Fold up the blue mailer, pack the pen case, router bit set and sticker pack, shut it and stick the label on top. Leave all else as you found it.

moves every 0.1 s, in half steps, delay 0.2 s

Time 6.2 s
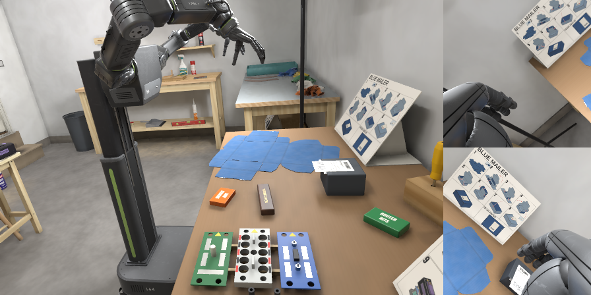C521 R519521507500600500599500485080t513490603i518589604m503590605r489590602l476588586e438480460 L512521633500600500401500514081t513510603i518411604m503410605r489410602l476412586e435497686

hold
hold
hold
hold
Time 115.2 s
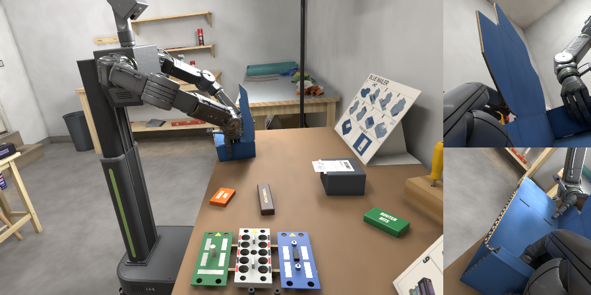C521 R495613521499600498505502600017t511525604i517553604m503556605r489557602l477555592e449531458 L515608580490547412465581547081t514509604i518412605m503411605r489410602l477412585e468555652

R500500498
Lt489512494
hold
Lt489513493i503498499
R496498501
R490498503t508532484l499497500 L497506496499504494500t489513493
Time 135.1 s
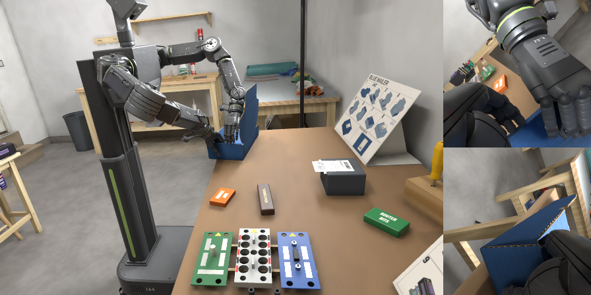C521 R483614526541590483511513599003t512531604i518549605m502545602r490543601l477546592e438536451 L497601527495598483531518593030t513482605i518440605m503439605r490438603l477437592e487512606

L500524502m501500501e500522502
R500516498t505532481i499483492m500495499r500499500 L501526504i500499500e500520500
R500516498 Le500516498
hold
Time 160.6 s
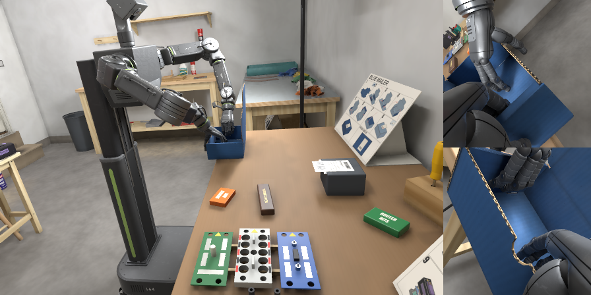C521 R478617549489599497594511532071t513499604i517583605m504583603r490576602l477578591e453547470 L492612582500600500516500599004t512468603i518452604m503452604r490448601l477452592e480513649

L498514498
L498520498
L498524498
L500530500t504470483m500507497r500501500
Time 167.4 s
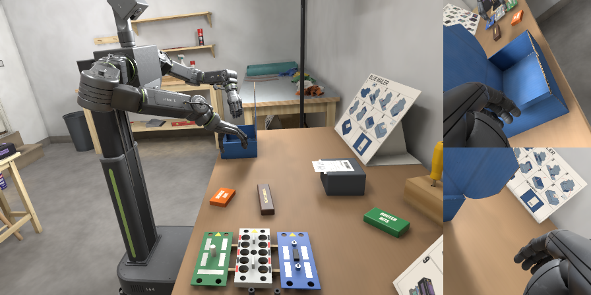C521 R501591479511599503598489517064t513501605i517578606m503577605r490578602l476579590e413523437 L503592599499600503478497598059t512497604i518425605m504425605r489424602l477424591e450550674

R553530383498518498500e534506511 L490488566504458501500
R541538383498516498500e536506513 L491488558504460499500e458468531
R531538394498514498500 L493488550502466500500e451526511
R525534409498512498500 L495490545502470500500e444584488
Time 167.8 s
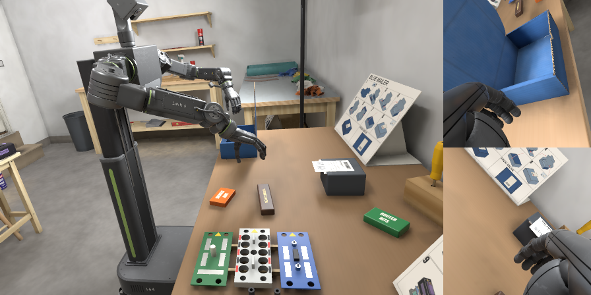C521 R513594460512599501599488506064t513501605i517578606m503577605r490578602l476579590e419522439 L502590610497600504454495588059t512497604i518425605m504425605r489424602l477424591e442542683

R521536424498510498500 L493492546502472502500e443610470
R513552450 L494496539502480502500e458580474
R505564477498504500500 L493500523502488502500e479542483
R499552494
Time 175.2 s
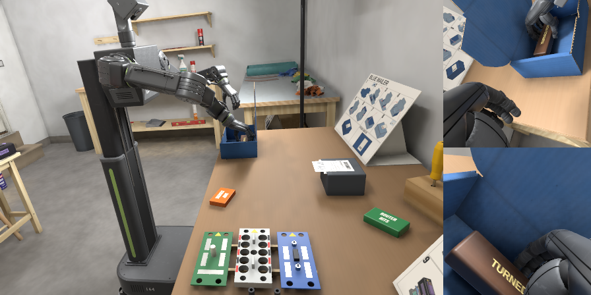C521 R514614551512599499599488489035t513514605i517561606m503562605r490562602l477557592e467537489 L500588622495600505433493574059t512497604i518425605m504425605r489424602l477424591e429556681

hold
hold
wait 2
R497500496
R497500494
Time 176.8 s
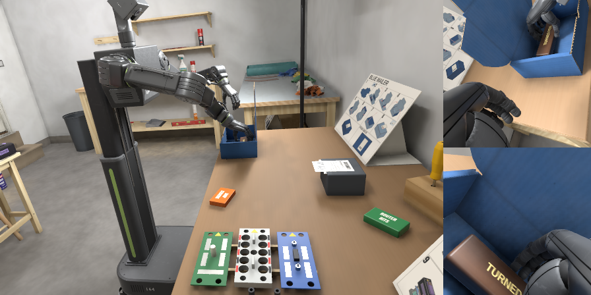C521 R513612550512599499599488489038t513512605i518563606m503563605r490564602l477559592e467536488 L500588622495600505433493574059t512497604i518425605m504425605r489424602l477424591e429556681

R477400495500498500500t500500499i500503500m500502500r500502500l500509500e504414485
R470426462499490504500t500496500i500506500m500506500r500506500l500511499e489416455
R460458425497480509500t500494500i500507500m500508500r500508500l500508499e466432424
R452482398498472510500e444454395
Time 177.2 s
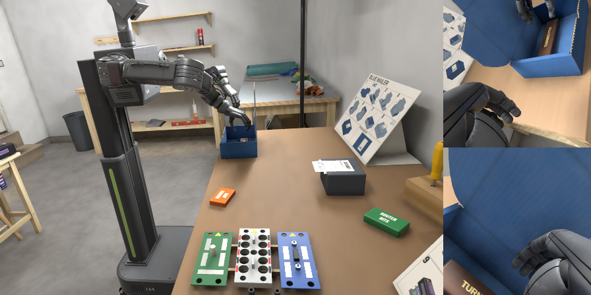C521 R510595550513599499599487490046t513509604i518568606m503568606r490568602l477569592e467525485 L500588622495600505433493574059t512497604i518425605m504425605r489424602l477424591e429555681

R450490386498470510500
R448492386498470510500l500501500
R449494388498470510500l500502500e400488388
R451492390498468510500e387502394
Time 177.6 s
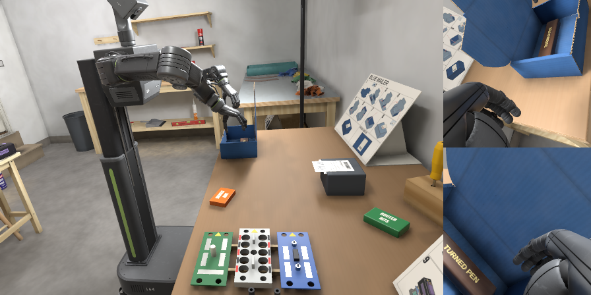C521 R502591533508600499600493506059t513503605i518575606m503576606r490576602l477576591e460514469 L500588621495600505433493574059t512497604i518425605m504425605r489424602l477424591e429555681

R451494388498468510500e376508401
R451492388498468510500e370514415
R449494388500470510500e368514429
R451492390500470510500e368516441
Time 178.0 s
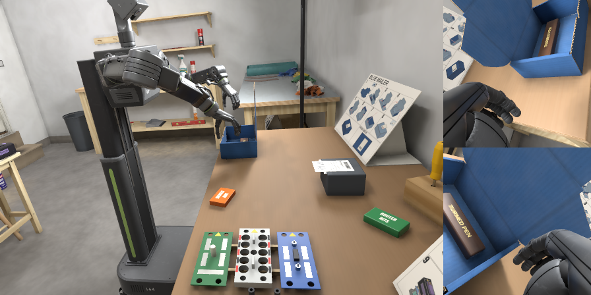C521 R494590514502600498597499525060t513503605i518575606m503576606r490576602l477576591e441513450 L500588622495600505433493574059t512497604i518425605m504425605r489424602l477424591e429556681

R451492390498470510500e377516460
R451492390498470510500e382518469
R454492398498470510500
R469494428
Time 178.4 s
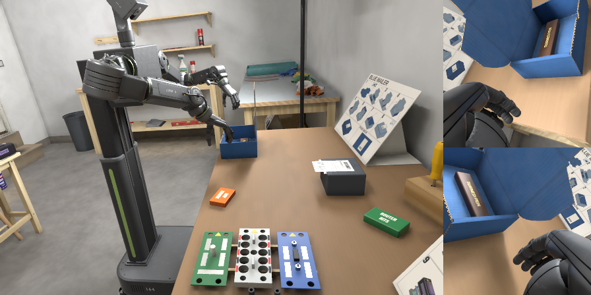C521 R485589494496600497590505542060t513503605i518575606m503576606r490576602l477576591e417516438 L500588621495600505433493574059t512497604i518425605m504425605r489424602l477424591e429555681

R484496464499488504500
hold
hold
hold
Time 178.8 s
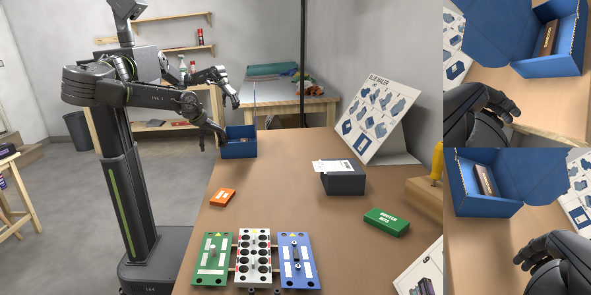C521 R480588482493600496585508553060t513503605i518575606m503576606r490576602l477576591e404518436 L500588621495600505433493574059t512497604i518425605m504425605r489424602l477424591e429556681

hold
B500495498
B501486495
B502475492
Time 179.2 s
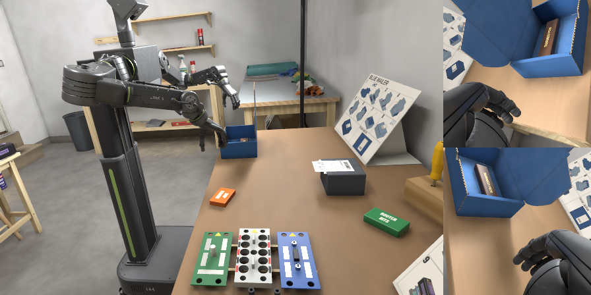C521 R480588482492600495584509553060t513503605i518575606m503576606r490576602l477576591e404518436 L500588621495600505433493574059t512497604i518425605m504425605r489424602l477424591e429556681

B502464489
B502455485
B503448483
B503442481
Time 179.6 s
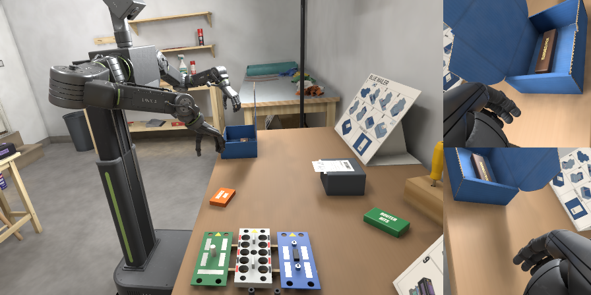C521 R477588469492600495586509551060t513503605i518575606m503576606r490576602l477576591e400518426 L501588607495600505435493576059t512497604i518425605m504425605r489424602l477424591e431556670

B503437479
B503434478
B504433478
B504434478
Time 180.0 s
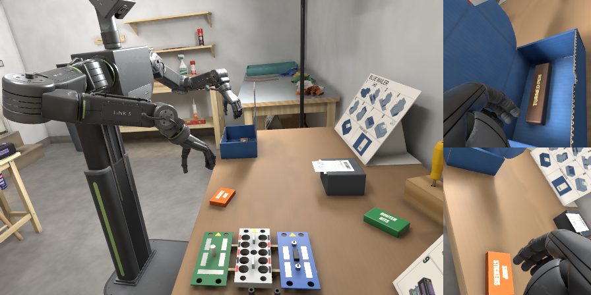C521 R469588438492600496589509545060t513503605i518575606m503576606r490576602l477576591e390518401 L500588575496600505440493580059t512497604i518425605m504425605r489424602l477424591e434556644

B503437479
B503441480
B503446482
B503453485
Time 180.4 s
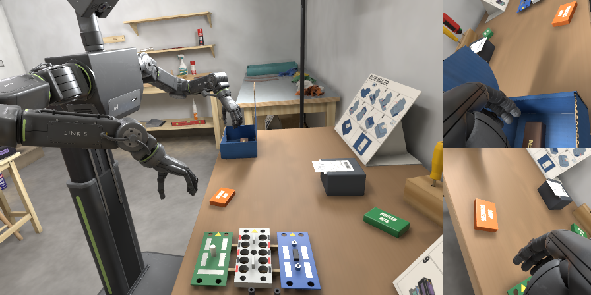C521 R458588405492600497591509540060t513503605i518575606m503576606r490576602l477576591e377518374 L498588540496600506445493583059t512497604i518425605m504425605r489424602l477424591e436556613

B502462488
B502472491
B501482494
B501492497
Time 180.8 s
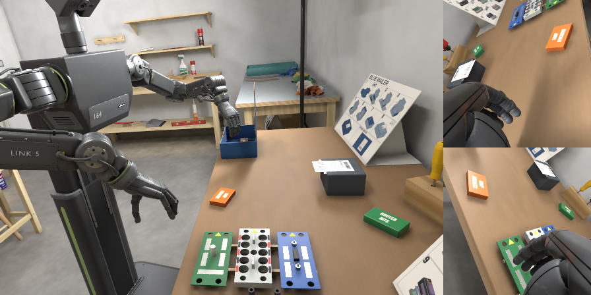C521 R449588384492600497593509536060t513503605i518575606m503576606r490576602l477576591e366518354 L495588516496600506449493586059t512497604i518425605m504425605r489424602l477424591e436556591

B503497493
B508497484
B513494472
B519491460
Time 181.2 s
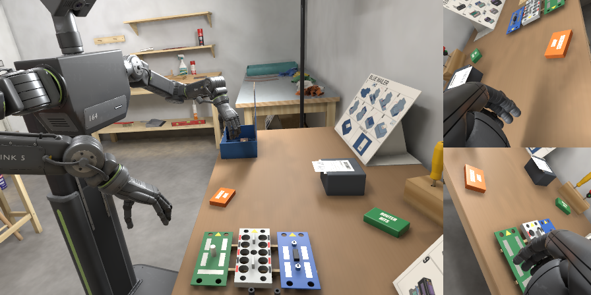C521 R446588380492600497594509534060t513503605i518575606m503576606r490576602l477576591e363518350 L495588511497600506450493587059t512497604i518425605m504425605r489424602l477424591e437556585

B524487449
B528485440
B531483433
B534481427
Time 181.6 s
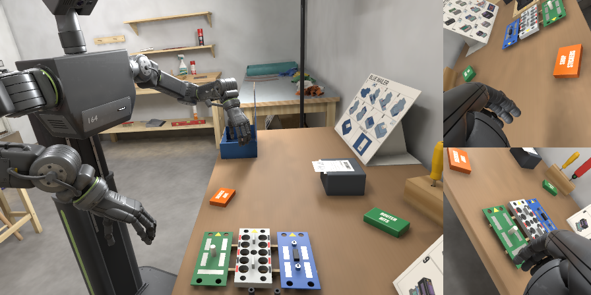C521 R440588364491600498597509522060t513503605i518575606m503576606r490576602l477576591e354518345 L504588488497600506462493592059t512497604i518425605m504425605r489424602l477424591e454556571

B536480423
B537479420
B538479419
B537479421
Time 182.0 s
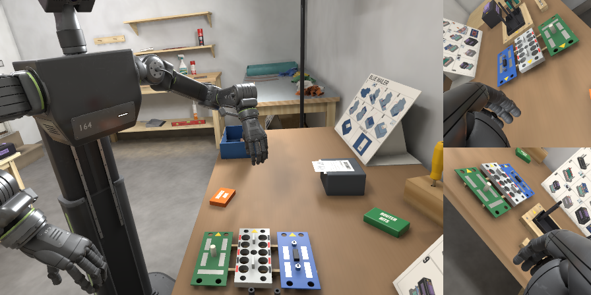C521 R423588339491600500600509501060t513503605i518575606m503576606r490576602l477576591e336518340 L513588447499600507482493598059t512497604i518425605m504425605r489424602l477424591e481556539

B535480424
B533482429
B530484436
B526486445
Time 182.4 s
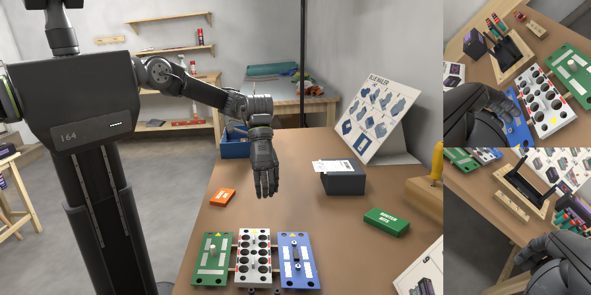C521 R400588317491600502597509478060t513503605i518575606m503576606r490576602l477576591e315518338 L512588401500600507505493600059t512497604i518425605m504425605r489424602l477424591e502556499

B521489455
B516492466
B511495477
B505497489
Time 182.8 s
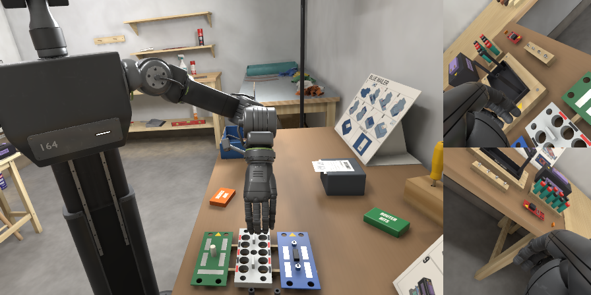C521 R382588306492600504593509463060t513503605i518575606m503576606r490576602l477576591e300518340 L506588372501600507520493598059t512497604i518425605m504425605r489424602l477424591e511556467

hold
hold
hold
hold
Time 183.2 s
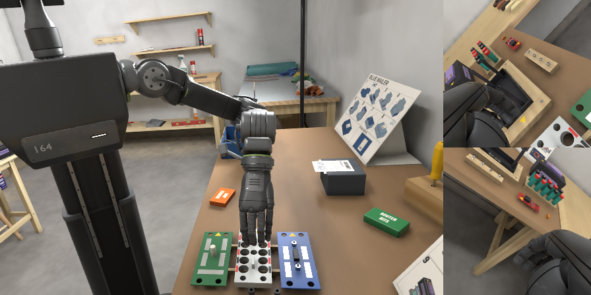C521 R378588304492600504592509461060t513503605i518575606m503576606r490576602l477576591e296518341 L504588367502600507523493597059t512497604i518425605m504425605r489424602l477424591e512555459

hold
hold
hold
hold
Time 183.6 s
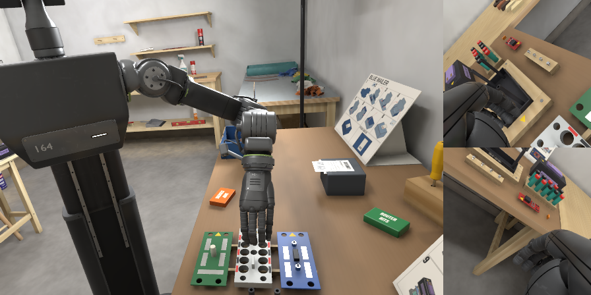C521 R378588304492600504592509461060t513503605i518575606m503576606r490576602l477576591e296518340 L504588367501600507523493597059t512497604i518425605m504425605r489424602l477424591e512556459

Lt500501500i500499499
Lt500507500i500491498m500495500r500499500
Lt500520496i500479493m500484496r500491498l499494498
Lt499527490i500474490m500478493r500481495l498485492
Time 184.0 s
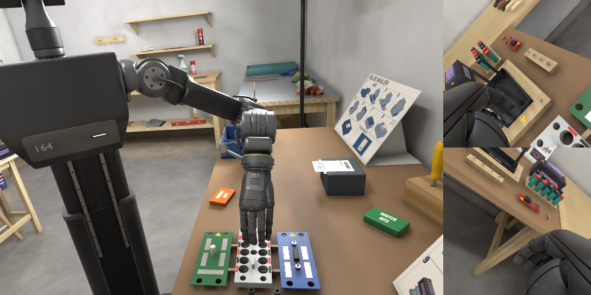C521 R378588304492600504592509461060t513503605i518575606m503576606r490576602l477576591e296518340 L504588367502600507523493597060t512497604i518424605m504424605r489424602l477424591e512556459

Lt500526486i500477489m500473489r500472489l498479487
Lt500516488i500484490m500482491r500478490l498477481
Lt501508493m500487492
Lt501502497r500492494
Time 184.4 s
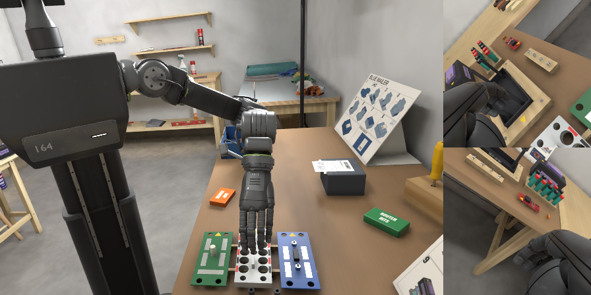C521 R378588304492600504592509461060t513503605i518575606m503576606r490576602l477576591e296518340 L504588367502600507523493597081t512527594i518395594m504398597r489400595l475407582e512556459

Ll499496495
L516500508500496500500t500496503i500505504m500505504r500505504l501503503
L556502523498484499500t500496504m500505504r500505504
L595502538498474499500t500496504i500505504m500505504r500505504
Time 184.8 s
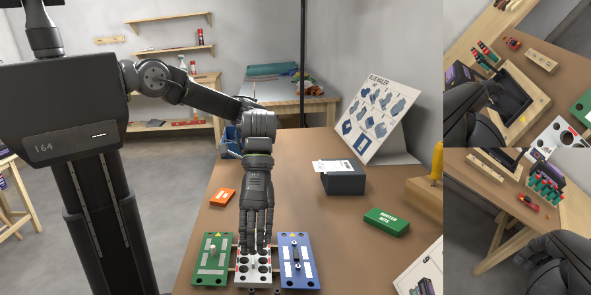C521 R378588304492600504592509461060t513503605i518575606m503576606r490576602l477576591e296518340 L504588367502600507523493597081t513531589i518390590m504389591r489390588l475397573e512556459

L619504547496468498500t500497503i500504504m500504504r500503502
L629504550496466498500m500503503
L629504550498466499500t500498501r500501501
L630504548498466499500t500500499i500502501m500501500
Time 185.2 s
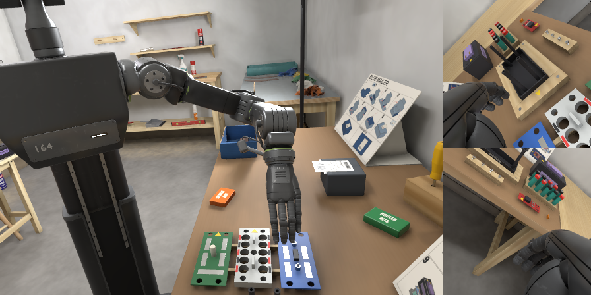C521 R378588304492600504592509461060t513503605i518575606m503576606r490576602l477576591e296518340 L520588373501600505508495600081t513526594i518396595m504396597r489396593l476403578e512552465

L628504547498466499500t500499501i500501500
L627504549497464496500
L629504550497464496500t500499501
L629506550497464496500
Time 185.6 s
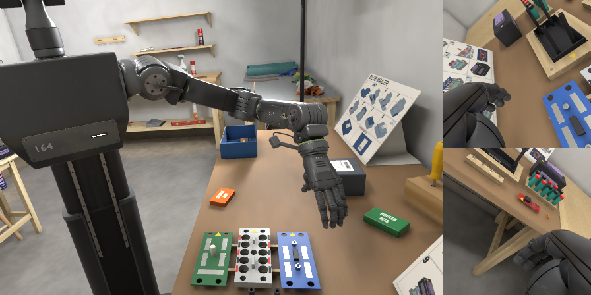C521 R378588304492600504592509461060t513503605i518575606m503576606r490576602l477576591e296518340 L543589381499600504488496599081t513525595i518398597m504397597r489397594l476402578e511551469

L627508549499466497500
L626516548499466497500
L622530546499468497500
L618546546497468496500
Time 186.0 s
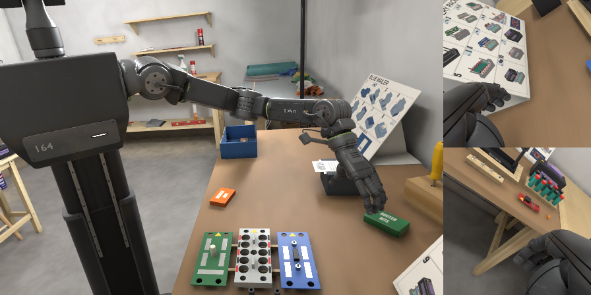C521 R378588304492600504592509461060t513503605i518575606m503576606r490576602l477576591e296518340 L565591389499600502467498595081t513524595i518398596m504397597r489397594l476402578e512550468

L614556545497468496500
L597562539497472496500
L560572523499482497500
L526568511
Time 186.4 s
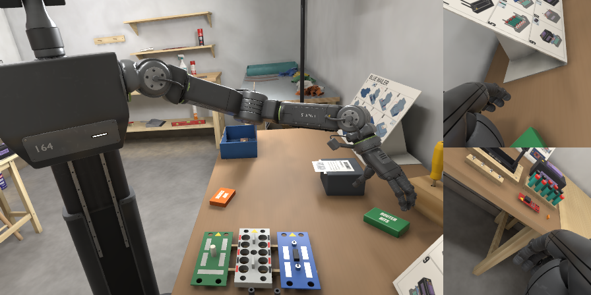C521 R378588304492600504592509461060t513503605i518575606m503576606r490576602l477576591e296518340 L586599397499600500450500587081t513524595i518398596m504397597r489397594l476402578e514551461

L504548502
hold
hold
hold
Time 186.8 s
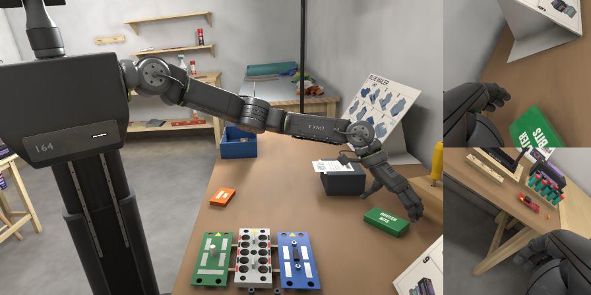C521 R379588304492600504592509461060t513503605i518575606m503576606r490576602l477576591e296518340 L592609399500600500445500584081t513524595i518398596m504397597r489397594l476402578e515554452

hold
hold
hold
L497496501
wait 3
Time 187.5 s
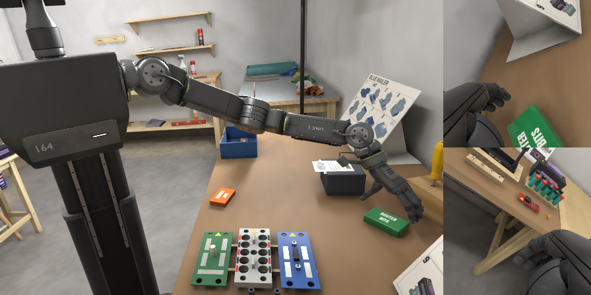C521 R379588304492600504592509461060t513503605i518575606m503576606r490576602l477576591e296518340 L592609399500600500445500584081t513524595i518398596m504397597r489397594l476402578e515555452

L494514499500496500500t500499501m500501501r500501501l500499499
L489530495500494500500t500498501i500501501r500502501
L489542495t500496502i500502501m500501500
L492542498t500499501i500501501m500501501
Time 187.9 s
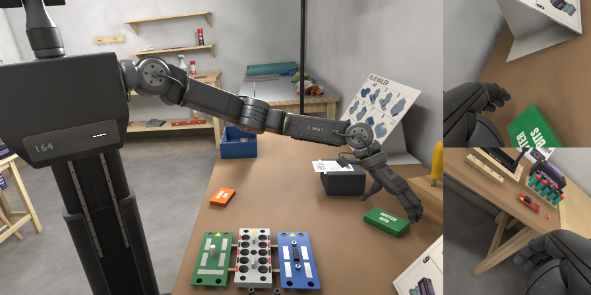C521 R378588304492600504592509461060t513503605i518575606m503576606r490576602l477576591e296518340 L591611399500600500444500583081t513523596i518398596m504398598r489397594l476402578e515555452

L497530501
hold
hold
Lt500498501i500505503m500503502r500502502l500503502
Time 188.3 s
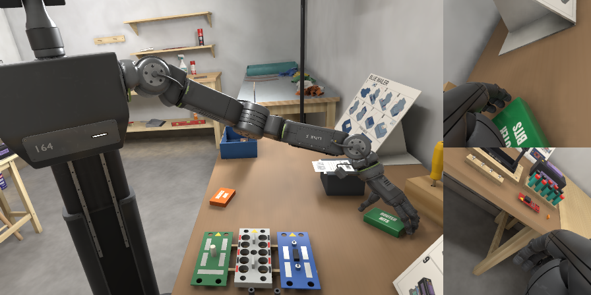C521 R379588304492600504592509461060t513503605i518575606m503576606r490576602l477576591e296518340 L590617398500600500443500582081t513522597i517399597m504399599r489399595l476402578e514558450

Lt500492504i500510506m500509505r500508505l500508506
Lt500488506i500513507m500513506r500511507l500510508
Li500512505m500513504r500512505l500508505
Lt500494503i500502500m500504502r500507503
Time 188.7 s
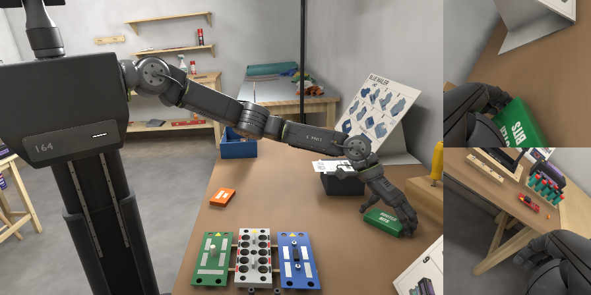C521 R378588304492600504592509461060t513503605i518575606m503576606r490576602l477576591e296518340 L590618398500600500443500582081t512518599i517405601m504405602r489403598l477409584e514558450

Lt500506496m500502501r500504501
Lt501484504i500506502m500505501l500502501
Lt501469505i500515505m500510501r500504501
L497496501t501457504i500521505m500513501r500506501
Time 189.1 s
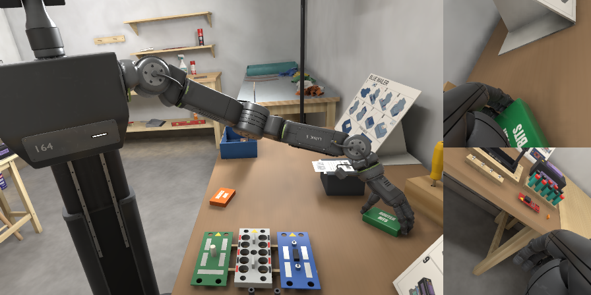C521 R378588304492600504592509461060t513503605i518575606m503576606r490576602l477576591e296518340 L590617398500600500443500582081t512516601i518409603m504412605r489411602l477415587e514558450

L497478501i499522504m500514500r500507501
L497456501t500462502i499524504
L500424500i499523504r501508502
L499402502i500521504
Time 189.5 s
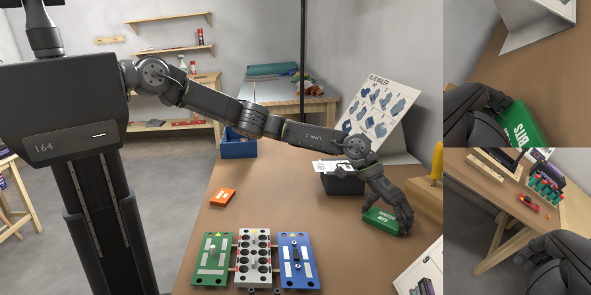C521 R378588304492600504592509461060t513503605i518575606m503576606r490576602l477576591e296518340 L590616398500600500443500582081t514511603i518411604m503412605r489412602l477417588e514557450

L496388503t499467503i500517504m501512501r501506501
L496392503t498471504i500514504m501511501r501505501e512460526
L497422501t498474504i499513504m500510501
Lt498476504m500509501
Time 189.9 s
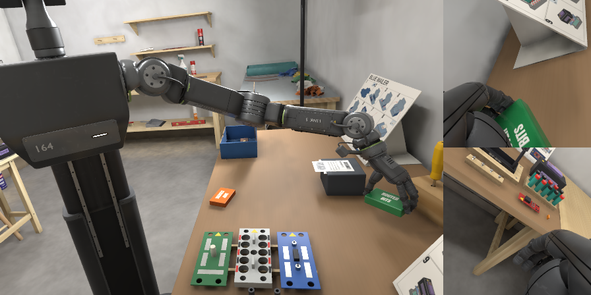C521 R379588304492600504592509461060t513503605i518575606m503576606r490576602l477576591e296518340 L590600399501600500443500582081t513512603i518410604m503412605r489412602l477417588e515551457

Lt499471504i499516504m500510501
Lt500461503i499520504m501512500r500505501
Lt500460503i499521504
L491494500500502500500t500468504i499516504m501509500
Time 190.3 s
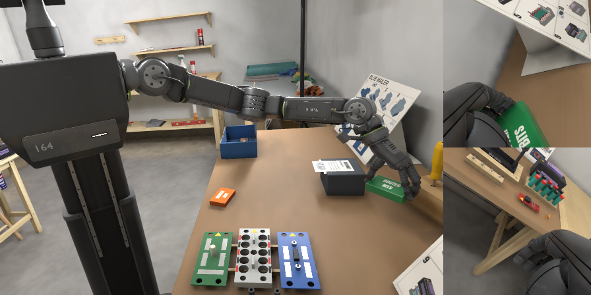C521 R379588304492600504592509461060t513503605i518575606m503576606r490576602l477576591e296518340 L590593398500600500443500582081t512513602i518411604m503414606r490413602l477417588e516548459

L458478486500514500500t500473504i499513503m501508500r501504501
L421464470500528500500t500470504i499515503
L390466457500538500500t501461503i499519504m500511500r501505501
L376478453500544500500t501460503i499520504
